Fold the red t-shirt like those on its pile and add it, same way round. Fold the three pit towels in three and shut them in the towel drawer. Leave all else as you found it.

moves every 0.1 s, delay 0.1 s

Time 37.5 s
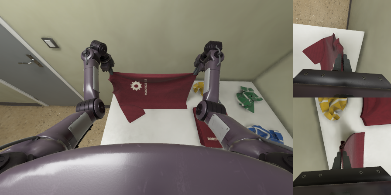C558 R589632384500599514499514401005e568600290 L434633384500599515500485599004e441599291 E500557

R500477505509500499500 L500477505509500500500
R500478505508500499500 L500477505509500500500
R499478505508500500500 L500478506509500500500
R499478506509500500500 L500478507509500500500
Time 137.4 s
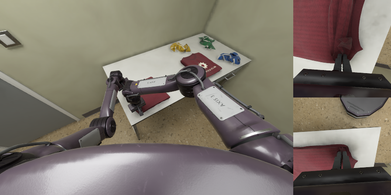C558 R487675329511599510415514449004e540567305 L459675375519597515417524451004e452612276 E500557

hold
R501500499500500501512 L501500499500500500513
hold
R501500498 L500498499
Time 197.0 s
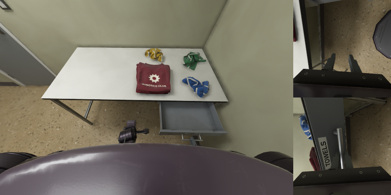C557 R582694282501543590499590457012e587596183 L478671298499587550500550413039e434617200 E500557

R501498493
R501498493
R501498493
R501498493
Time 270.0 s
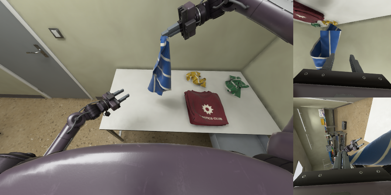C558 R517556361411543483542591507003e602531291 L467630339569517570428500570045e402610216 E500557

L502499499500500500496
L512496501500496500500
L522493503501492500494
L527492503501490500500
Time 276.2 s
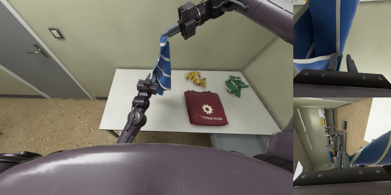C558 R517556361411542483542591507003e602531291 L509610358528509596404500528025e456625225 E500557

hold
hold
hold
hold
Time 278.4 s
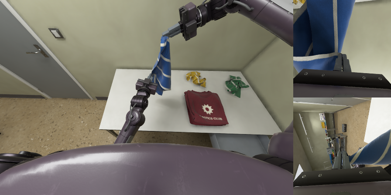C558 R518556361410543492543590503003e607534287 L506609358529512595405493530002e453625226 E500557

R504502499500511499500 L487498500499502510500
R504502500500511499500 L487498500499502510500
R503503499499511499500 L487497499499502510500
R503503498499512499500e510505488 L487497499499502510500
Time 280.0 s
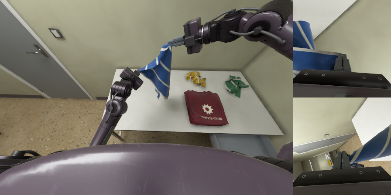C558 R526565362428549548538587469003e623543269 L487603359525537590430444543002e435626239 E500557

R501506499499511499500 L490493499499502510500
R501507499499511499500 L491493500499502510500
R501507499499511499500e499497501 L491493500499502510500
R501507498499511499500e498495502 L490493500499502509500
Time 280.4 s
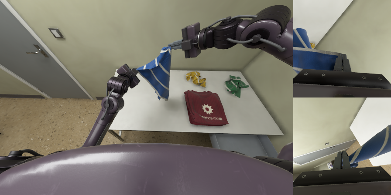C558 R527568362436550558534586462003e623544268 L483601359522541588439435546002e432625243 E500557

R500507498500512498500 L490492499499502510500
R500507498500512498500 L491492499499502510500
R500507498499511499500 L492492499499502510500
R500508498499511499500 L492493500499502510500
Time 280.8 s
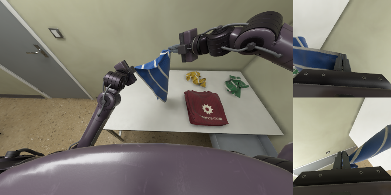C558 R528572362450552569527585455003e623542270 L479598360518547587453427549002e428623250 E500557

R499508499499511499500 L492492500499502510500
R499508499499511499500 L492492500498502509500
R499508498499511499500 L493492499498502509500
R499508498499511499500 L494492499499502510500
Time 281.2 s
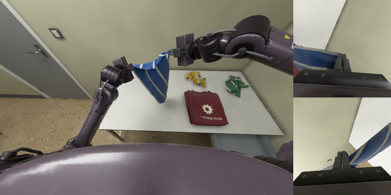C558 R528576362463554575520584450003e620541274 L476595360513551585465422552002e427621255 E500557

R499508498499512499500 L493492499499502510500
R498509498499512498500 L493492500499502510500
R497509499499511498500 L494491500499502510500
R497509499499511499500 L494491500499502510500
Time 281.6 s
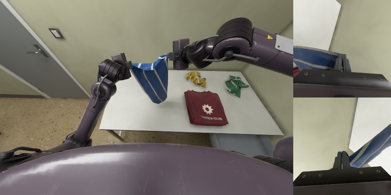C558 R528580362477556580513583446003e614539282 L474591360508554584479419554002e425618261 E500557

R498509498499512499500 L495491500499502509500
R498509498499512499500 L496491499499502510500
R497508498499512499500e473490522 L495491499499502510500
R497507498499511499500e473487519 L495492499499502509500
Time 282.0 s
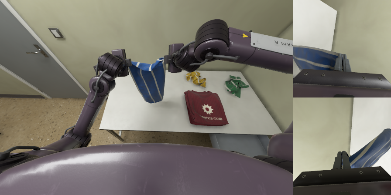C558 R527584361492557582504582443003e604536291 L472587361502556583494418556002e424616266 E500557

R498504498500507499500e483491511 L497495499499501505500
hold
hold
L501498498
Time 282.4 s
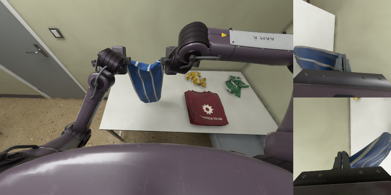C558 R527586361499557582500582443003e600533294 L471586361499558582500418558002e425615267 E500557

hold
hold
R499499499
hold
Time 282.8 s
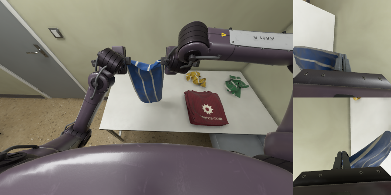C558 R527586361499557582500582443003e599533294 L471586361499557582500418557002e424615268 E500557

hold
hold
hold
hold
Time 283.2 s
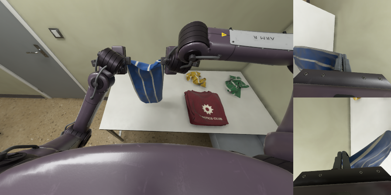C558 R527586361499557582500582443003e599533294 L471586361499557582500418557002e425615268 E500557

hold
hold
hold
hold
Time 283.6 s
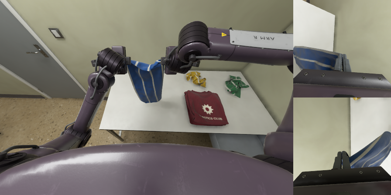C558 R527586361499557582500582443003e599533294 L471586361499557582500418557002e425615268 E500557

hold
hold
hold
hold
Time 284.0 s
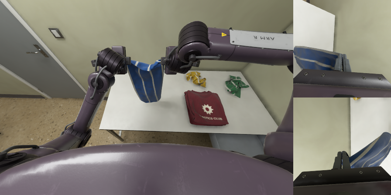C558 R527586361499557582500582443003e599533294 L471586361499557582500418557002e424615268 E500557

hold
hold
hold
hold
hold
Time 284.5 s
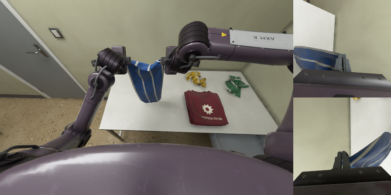C558 R527586361499557582500582443003e599533294 L471586361499557582500418557002e424615268 E500557

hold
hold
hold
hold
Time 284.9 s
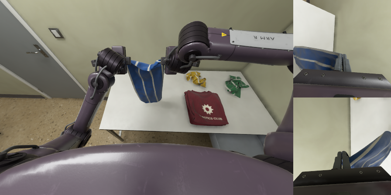C558 R527586361499557582500582443003e599533294 L471586361499557582500418557002e424615268 E500557

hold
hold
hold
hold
R502499499498500500500e502497498 L498499499499500500500
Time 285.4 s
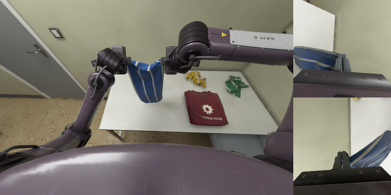C558 R527586361499557582500582443003e599533294 L471586361499557582500418557002e424615268 E500557

R503499499496500500500e503493496 L497499499497500500500
R504499498495500500500e502493496 L497500498495500500500
R505499498495500500500e502493496 L497500498495500500500
R504499498496500500500e502492496 L497499499496500500500
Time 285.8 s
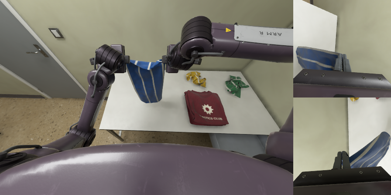C558 R529586361499563578500578437003e600530292 L469586361500562578499422562002e431616268 E500557

R504499498496500500500e501493497 L496499499496500501500
R504499498495500500500e501495497 L496499498496500501500
R503499499495500500500e501494497 L496499498495500500500
R504500499495500500500 L497499498495500500500
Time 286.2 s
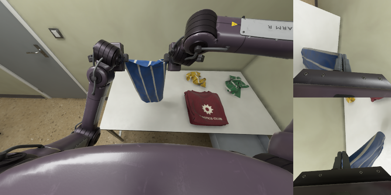C558 R531586361499568573500573432003e601527290 L468586361499568574500426568002e436616270 E500557

R504499498496500500500 L497499499496500500500
hold
R500498498499500500500
hold
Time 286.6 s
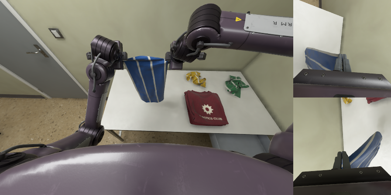C558 R532586361499571571500571429003e601526290 L467586361499570571500429570002e438616271 E500557

R499499499
hold
hold
hold
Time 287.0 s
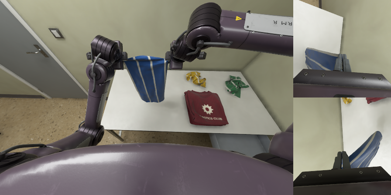C558 R532586361499571571500571429003e601526290 L467586361499570571500429570002e438616271 E500557

hold
hold
hold
hold
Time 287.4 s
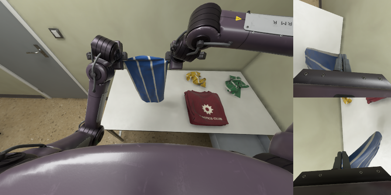C558 R532586361499571571500571429003e601526290 L467586361499570571500429570002e438616271 E500557

hold
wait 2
Le492497504
Le484494507
Le483492508
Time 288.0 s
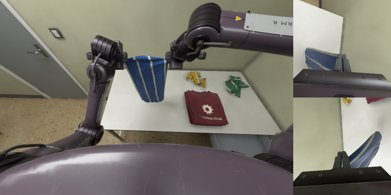C558 R532586361499571571500571429003e601526290 L467586361499570571500429570002e434615272 E500557

Le484491509
Le485490510
Le486489511
R500499498 Le487488511
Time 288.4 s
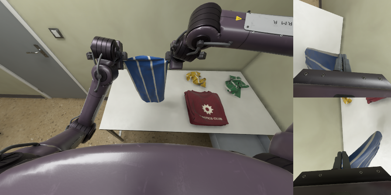C558 R532586361499571571500571429003e601526290 L467586361499570571500429570002e426611275 E500557

Le488487512
Le488485513
L500499498499500500500e489484513
Le490483513
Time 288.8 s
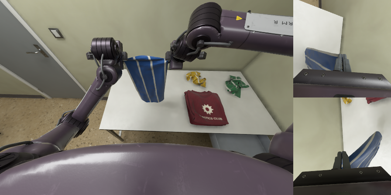C558 R532586361499571571500571429003e601526290 L467586361499570571500429570002e420604280 E500557

Le490482513
Le490481513
R499501498500500502500 L500497499500501500500e494485511
R499506498501501507500 L500492500501503500500
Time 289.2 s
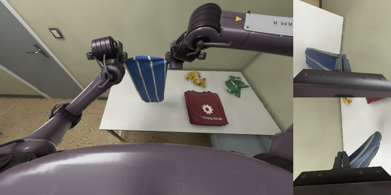C558 R532586361499571571500571429003e602527289 L467586361499570571500429570002e415596285 E500557

R499510498501503511500 L501488500502504499500
R498511497501503512500 L502487499503505499500e514512497
R498511498501503512500 L502487500503505499500e517514496
R497511498500503512500 L501488500503505499500e517511498
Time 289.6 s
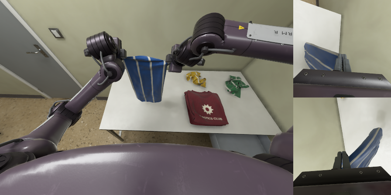C558 R531590361491569572486570430003e607533287 L468581361505568573504427568002e419599285 E500557

R496511498500502513500 L501487501503505499500e517509499
R495511498501502513500 L502488501503505500500
R496511498501503512500 L503488500502505500500
R495511497501503512500 L503488500502505499500
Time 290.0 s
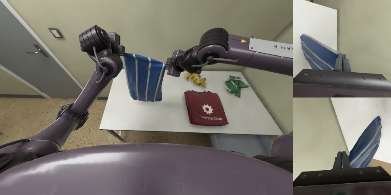C558 R530595361482567572472567431003e612538284 L469577362511565575508424565002e423602285 E500557

R494511497501503513500 L503487500503505499500
R494510498501503513500 L504488500503505499500
R493509498501502512500 L505489500503505499500
R492510498501502512500 L505489500503505499500
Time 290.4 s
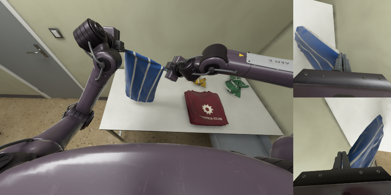C558 R527600360473562574456561434003e616544280 L470571363518563576512422562002e429603285 E500557

R492510498501503512500e503509496 L505489500503505499500
R492510498500503512500 L506489500502505499500
R491509498500503513500 L506489500502505499500
R491509499501503513500 L506489500503505499500
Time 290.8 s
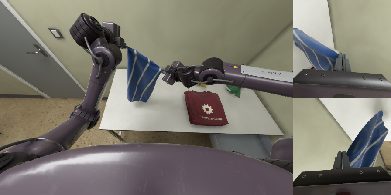C558 R524605360465555576443552436003e618549278 L473567364525560576515420558002e435604286 E500557

R491508499501503512500 L507490499503505499500
R491509498501502512500 L507490499503505499500e524502499
R490509498501502512500 L506490500503505499500e526502498
R490508498501503512500 L508491500503506499500
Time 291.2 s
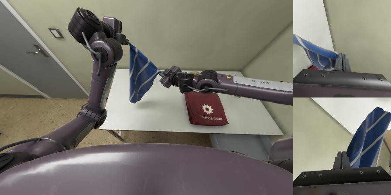C558 R520609360458546578431539439003e618556277 L477563365532556576519417553002e445604286 E500557

R489507498501503512500 L508492499503506499500
R489507498501503512500 L508492499503505499500
R488507499500503512500 L508492499503505499500
R487507498500503512500 L508492499502505499500
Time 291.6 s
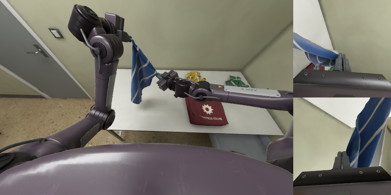C558 R516612360454538580423527443003e617560278 L481560365539553576522415548002e452604286 E500557

R487506498501503512500 L508493499502505499500
R487506499501503513500e489514510 L509493499503505499500e518495501
R487506499501502513500 L510494499503505499500e516494501
R487505498501502512500 L509494499503505499500e516494501
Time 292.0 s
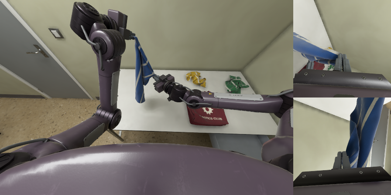C558 R510615360451527583416510447003e612567282 L486557366546549574525413542002e460602286 E500557

R488504498500503510500 L507495499502504499500
R493503498
R497502498500500501500 L500497498501501500500
R498501498
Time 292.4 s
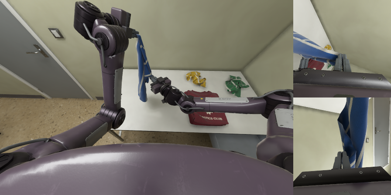C558 R507616360451521585414500450003e610571283 L489556366550547573526412539002e463601286 E500557

hold
hold
hold
R498501499500500499530
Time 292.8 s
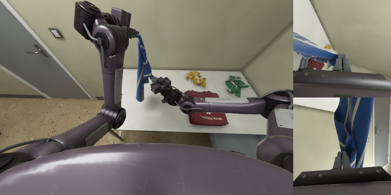C558 R507616360451520585414500450003e610571283 L489556366550547573527412539002e464601286 E500557

hold
hold
hold
hold
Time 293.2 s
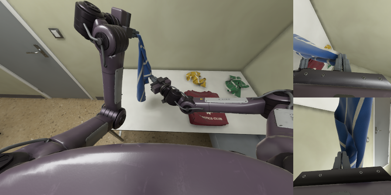C558 R507616360451521585414501450010e610572283 L489556366550547573526412539002e464601286 E500557

hold
hold
hold
hold
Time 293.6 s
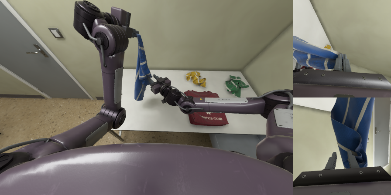C558 R507616360451521585414501450033e610572283 L489556366550547573526412539002e464601286 E500557

hold
hold
hold
R498499499 L498499498
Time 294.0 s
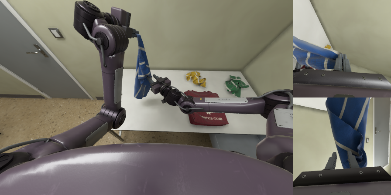C558 R507616360451521585414501450033e610572283 L489556366550547573526412539002e464601286 E500557

hold
R498499499
hold
hold
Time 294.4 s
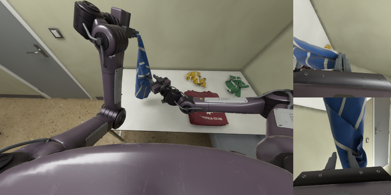C558 R506616360451521585414501450033e609572284 L489556366550547573526412539002e464601286 E500557

hold
hold
hold
hold
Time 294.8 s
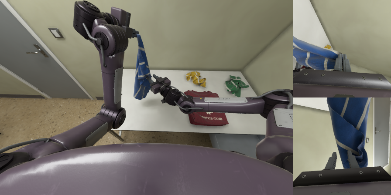C558 R506616360451521585414501450033e609572284 L489556366550547573526412539002e464601286 E500557

hold
R504497490
R508495482
R510495479
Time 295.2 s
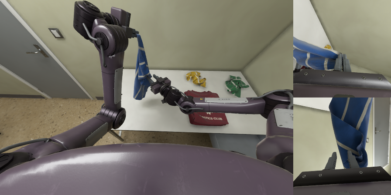C558 R508615357451521585414501450033e612571281 L489556366550547573526412539002e464601286 E500557

R510495479
R510495479
R509495482e509494490
R505497489
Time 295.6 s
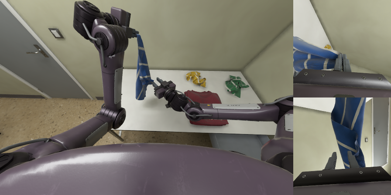C558 R512614350451521585414501450033e616570277 L489556366550547573526412539002e464601286 E500557

R500498496
hold
hold
hold
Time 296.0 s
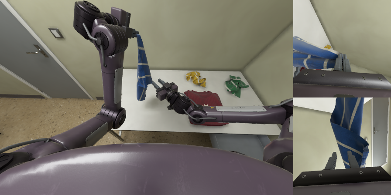C558 R514613348451521585414501450033e617569275 L489556366550547573526412539002e464601286 E500557

hold
hold
hold
hold
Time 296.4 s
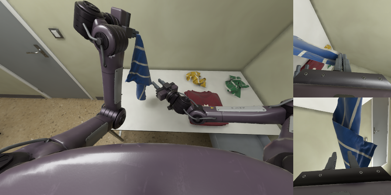C558 R514613348451521585414501450033e617569275 L489556366550547573526412539002e464601286 E500557

hold
hold
hold
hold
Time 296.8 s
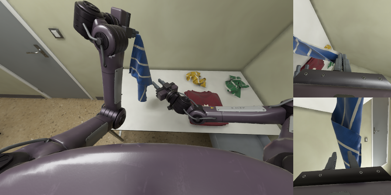C558 R514613348451521585414501450033e617569275 L489556366550547573526412539002e464601286 E500557

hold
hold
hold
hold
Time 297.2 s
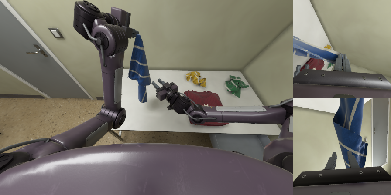C558 R514613348451521585414501450033e617569275 L489556366550547573526412539002e464601286 E500557

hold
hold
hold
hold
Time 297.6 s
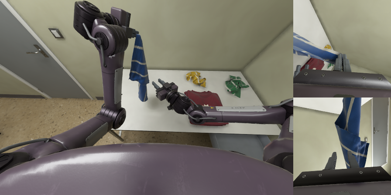C558 R514613348451521585414501450033e617569275 L489556366550547573526412539002e464601286 E500557

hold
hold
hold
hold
